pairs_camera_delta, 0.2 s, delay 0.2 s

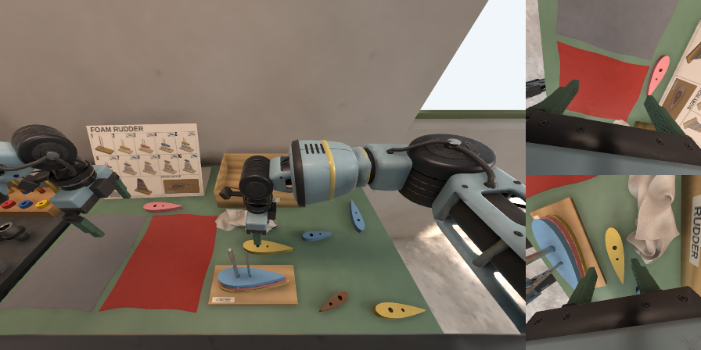R -12 159 505, 0 74 67, 6 -67 74, 57. L -402 100 469, 1 73 69, 0 -69 73, 110. Base. Head 0 43. Camera 588, 0 -73 -68

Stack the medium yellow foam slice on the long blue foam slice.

R: position x=-7 y=+38 z=+38 rotation rx=+0.5 ry=+0.3 rz=+0.2 | L: position x=+0 y=+0 z=-1 | base forward=+0 left=+0 turn_left=+0.0 | head pan=+0.0 tilt=-0.2
